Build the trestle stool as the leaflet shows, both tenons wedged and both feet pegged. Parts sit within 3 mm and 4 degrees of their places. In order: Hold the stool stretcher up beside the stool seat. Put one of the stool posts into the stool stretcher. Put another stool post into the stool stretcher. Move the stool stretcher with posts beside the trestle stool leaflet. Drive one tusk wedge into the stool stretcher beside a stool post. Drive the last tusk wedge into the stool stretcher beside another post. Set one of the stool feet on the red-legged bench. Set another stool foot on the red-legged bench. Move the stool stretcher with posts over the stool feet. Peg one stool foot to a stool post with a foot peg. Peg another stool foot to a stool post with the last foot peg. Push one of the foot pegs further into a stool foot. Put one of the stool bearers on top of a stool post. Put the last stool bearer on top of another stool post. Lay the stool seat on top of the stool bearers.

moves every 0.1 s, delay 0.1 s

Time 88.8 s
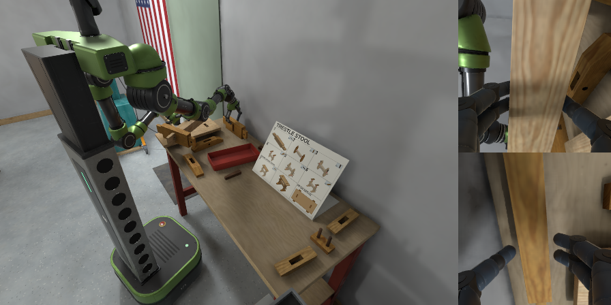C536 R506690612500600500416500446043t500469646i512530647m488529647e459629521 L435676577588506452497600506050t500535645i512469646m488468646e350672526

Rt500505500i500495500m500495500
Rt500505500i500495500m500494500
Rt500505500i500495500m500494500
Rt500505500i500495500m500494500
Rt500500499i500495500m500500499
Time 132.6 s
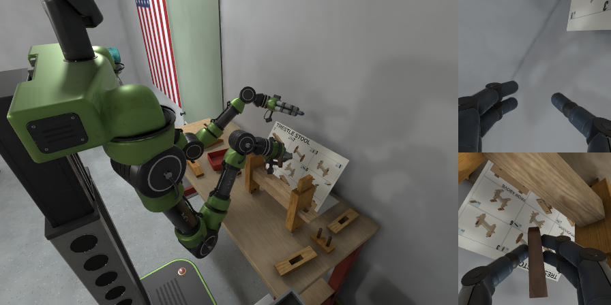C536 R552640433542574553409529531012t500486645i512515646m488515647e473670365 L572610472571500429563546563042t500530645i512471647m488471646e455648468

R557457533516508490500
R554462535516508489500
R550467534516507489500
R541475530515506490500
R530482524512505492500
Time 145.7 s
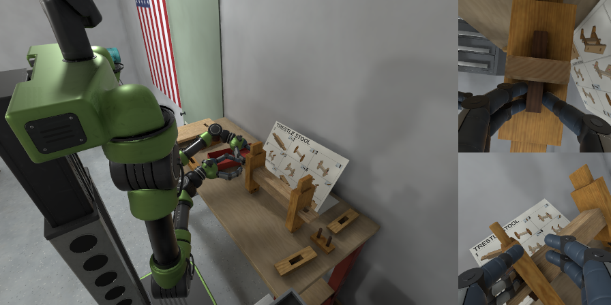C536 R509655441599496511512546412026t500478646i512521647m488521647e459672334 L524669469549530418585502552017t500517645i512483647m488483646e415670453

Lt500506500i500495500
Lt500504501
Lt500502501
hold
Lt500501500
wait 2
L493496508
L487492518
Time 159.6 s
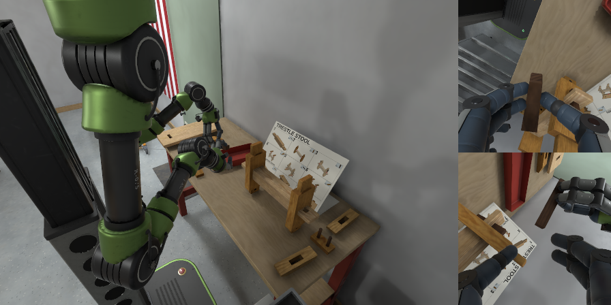C536 R495638441527532591462417540042t500470646i512529647m488529647e448615316 L484643469514590458559526576013t500514645i512485646m488483646e397622439

R482505507518513536500
R485504505514510530500
R488503504510507523500
R492502502506504514500
hold
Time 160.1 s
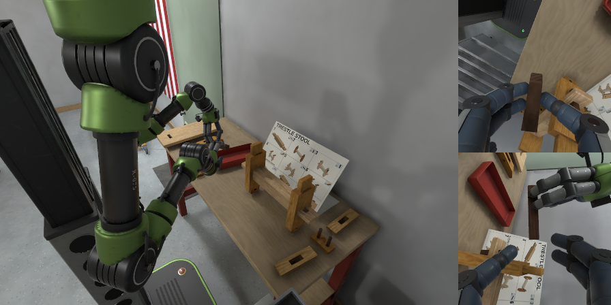C536 R490639444529524592500403525042t500470646i512529647m488529647e448615315 L484643469514590458559526576013t500514645i512485646m488483646e397622439

hold
R499500499501500501500
hold
hold
hold
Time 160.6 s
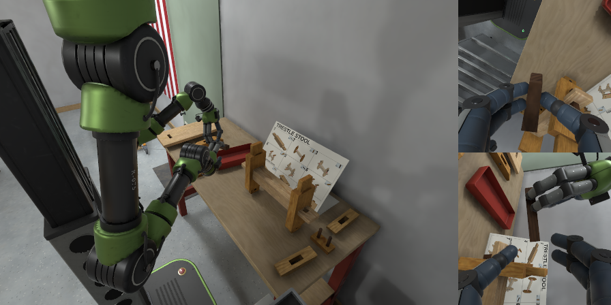C536 R490640444529523593505403523042t500470646i512529647m488529647e447615314 L484643469514590458559526576013t500514645i512485646m488483646e397622439

B501500500
B508504500
B521511500
B534518499
B544522499
B549524499
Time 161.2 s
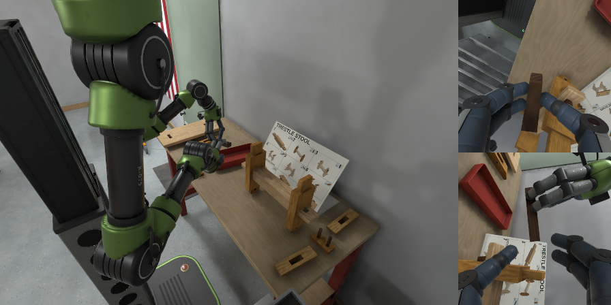C536 R493639449530522593504403522042t500470646i512529647m488529647e452615322 L487642475514590459559526576013t500514645i512485646m488483646e401622447

R502501504 B547524500
B539520500
B528514500
B513506499
hold
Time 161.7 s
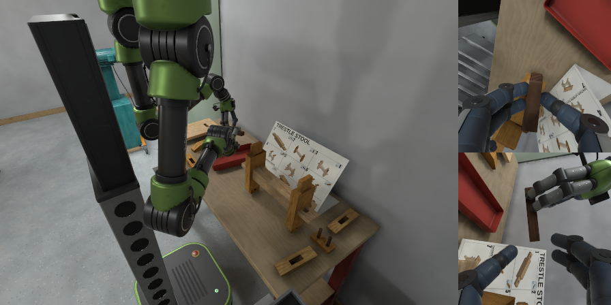C536 R508640475530524592505403524042t500470646i512529647m488529647e464615343 L502644500513589457559527576013t500514645i512485646m488483646e414622469

hold
hold
hold
hold
hold
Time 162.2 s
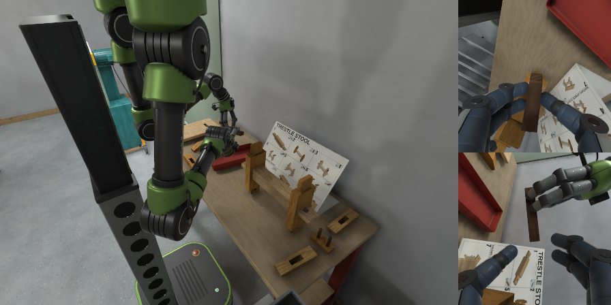C536 R507639473530523593504403523042t500470646i512529647m488529647e464615344 L502643498514590458559526576013t500514645i512485646m488483646e415622469

hold
hold
hold
R498499498 L498498497
R498500499 L498498498
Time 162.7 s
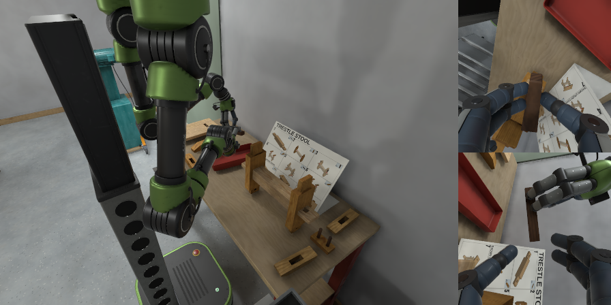C536 R507639473530523593504403523042t500470646i512529647m488529647e465615344 L502643499514590458559526576013t500514645i512485646m488483646e414622469

R498500500
hold
hold
hold
R501501508t500505500i500495500m500495500
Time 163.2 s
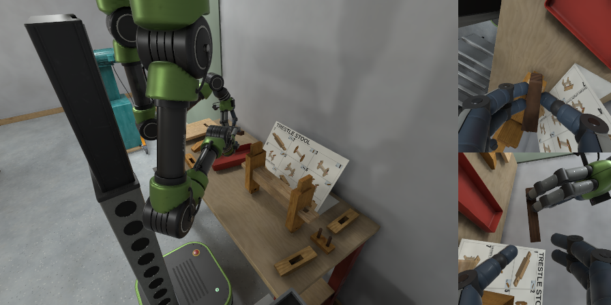C536 R507640473530523593504403523042t500470646i512529647m488529647e465615344 L502643499514590458559526576013t500514645i512485646m488483646e414622469

R504503516500500499500t500504499i500497499m500497499
R506505523t500509498i500494499m500493499
R507506525t500503499i500498499m500497499
R506505524t500507498i500495499m500494499 Lt500493497m500508497
R506504522t500498501i500500501m500501500
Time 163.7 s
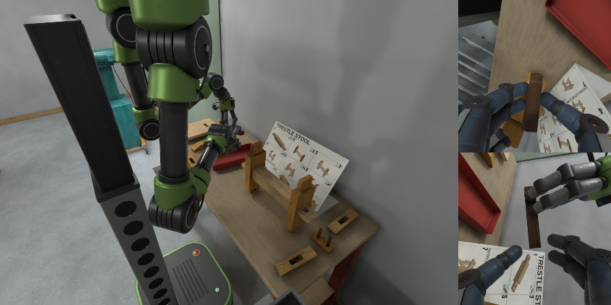C536 R509641480530523593504403523030t500477644i512524646m488523646e467618351 L502643499514590458559526576013t500514645i512485646m488483646e414622469

R505504519
R504504516
R502502511
hold
hold
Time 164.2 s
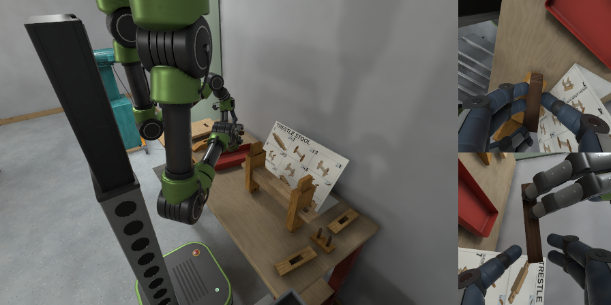C536 R512643487530523593504403523032t500475645i512524647m488524646e469619357 L502643499514590458559526576013t500515645i512486646m488484646e414622469

hold
hold
Rt500504500i500495500m500497501
Rt500505500i500494500m500496501
Rt500505500
Rt500505500i500494500m500494500
